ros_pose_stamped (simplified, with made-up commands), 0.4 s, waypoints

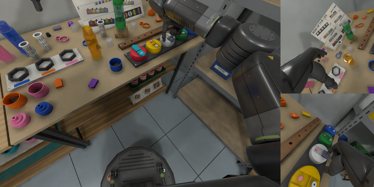R 696 -219 864, 2 -1 -100, 49 -87 1, 23, tips 15 20 124, 15 73 125, 7 43 74, -10 41 66, -22 39 59. L 603 228 1078, 0 0 -100, -100 0 0, 96, tips 15 12 123, 21 -106 124, 4 -106 125, -13 -107 122, -28 -104 102. Base. Camera 158 -7 1233, 50 -7 -86, -10 -99 2
right_pose: {position: {x: 0.6957, y: -0.2187, z: 0.8643}, orientation: {x: 0.967, y: 0.255, z: 0.007, w: 0.005}}
right_gripper: {position: 0.0227}
right_thumb: {thumb_x: 0.0149, thumb_y: 0.0204, thumb_z: 0.1243}
right_index: {index_x: 0.0148, index_y: 0.0728, index_z: 0.1247}
right_middle: {middle_x: 0.0066, middle_y: 0.0432, middle_z: 0.0738}
right_ring: {ring_x: -0.0099, ring_y: 0.0406, ring_z: 0.0656}
right_little: {little_x: -0.0216, little_y: 0.0392, little_z: 0.0593}
left_pose: {position: {x: 0.6030, y: 0.2280, z: 1.0782}, orientation: {x: 0.707, y: -0.707, z: -0.001, w: 0.001}}
left_gripper: {position: 0.0960}
left_thumb: {thumb_x: 0.0150, thumb_y: 0.0120, thumb_z: 0.1231}
left_index: {index_x: 0.0211, index_y: -0.1057, index_z: 0.1242}
left_middle: {middle_x: 0.0040, middle_y: -0.1062, middle_z: 0.1253}
left_ring: {ring_x: -0.0125, ring_y: -0.1069, ring_z: 0.1215}
left_little: {little_x: -0.0282, little_y: -0.1044, little_z: 0.1022}
base: {forward: 0.0000, left: 0.0000, turn_left: 0.000}

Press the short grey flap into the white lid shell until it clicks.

right_pose: {position: {x: 0.6926, y: -0.2119, z: 0.8716}, orientation: {x: 0.963, y: 0.270, z: 0.004, w: -0.003}}
right_gripper: {position: 0.0230}
right_thumb: {thumb_x: 0.0154, thumb_y: 0.0204, thumb_z: 0.1244}
right_index: {index_x: 0.0154, index_y: 0.0731, index_z: 0.1252}
right_middle: {middle_x: 0.0066, middle_y: 0.0432, middle_z: 0.0737}
right_ring: {ring_x: -0.0099, ring_y: 0.0406, ring_z: 0.0657}
right_little: {little_x: -0.0211, little_y: 0.0393, little_z: 0.0592}
left_pose: {position: {x: 0.6051, y: 0.2273, z: 1.0776}, orientation: {x: 0.707, y: -0.707, z: -0.001, w: 0.000}}
base: {forward: 0.0001, left: 0.0000, turn_left: 0.000}
